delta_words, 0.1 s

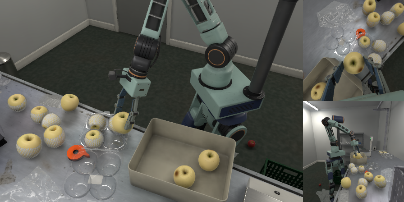R -104 655 623, -31 93 -19, -53 0 85, 74. Camera 845, 0 68 74, 100 0 0

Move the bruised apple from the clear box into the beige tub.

R right 46 up 4 near 18 cw 9 close 4
